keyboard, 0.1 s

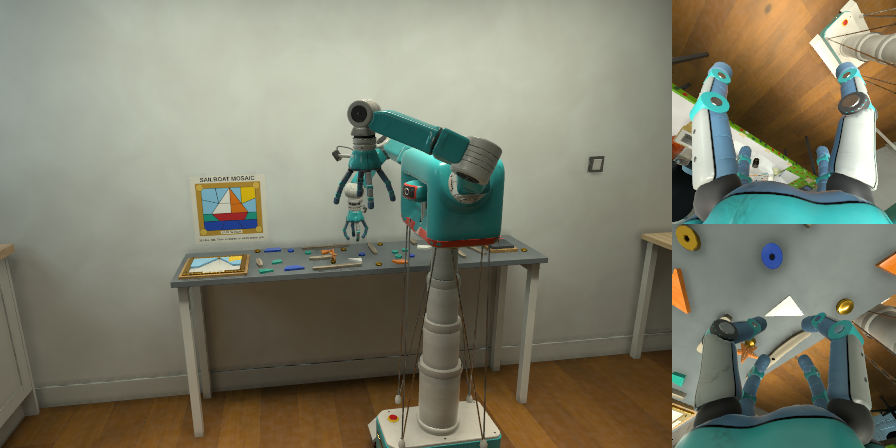R 77 619 2076, 1 100 1, 20 1 -98, 54, tips 0 -34 123, 34 0 123, 0 34 123, -33 0 123. L 69 253 1188, 0 100 0, -14 0 99, 126, tips 0 73 123, 73 0 123, 0 -73 123, -73 0 123. Base. Camera 738, -1 26 97, 100 2 0

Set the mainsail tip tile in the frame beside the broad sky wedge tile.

R> d1 f12 w1 x10 thumb 0 2 -1 index -4 0 -1 middle 0 -4 -1 ring 4 0 -1
